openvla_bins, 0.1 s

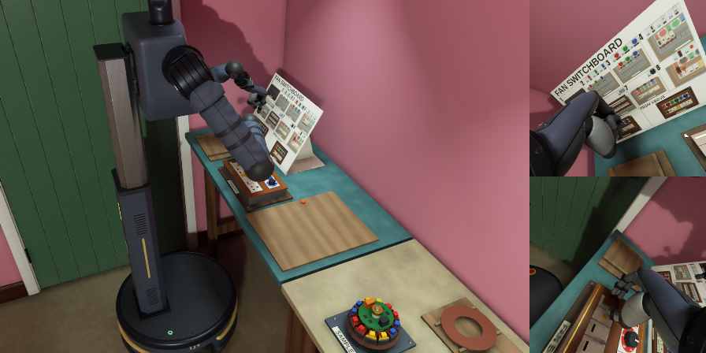R -117 -84 1817, -3 82 57, -43 -53 73, 23, tips 15 27 124, 24 65 125, 6 65 124, -10 42 57, -22 41 51. L -26 -280 1917, -3 82 57, -86 27 -43, 0, tips 21 -44 80, 18 -46 124, 6 -44 75, -10 -40 66, -22 -39 60. Base. Camera 1853, 3 -82 -57

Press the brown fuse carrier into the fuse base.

126 127 132 128 128 128 65 128 128 128 128 129 128 128 128 128 128 128 129 128 128 128 128 128 128 128 128 128 0 128 128 128 128 128 128 128 128 128 128 128 128 128 128 128 128 128 128
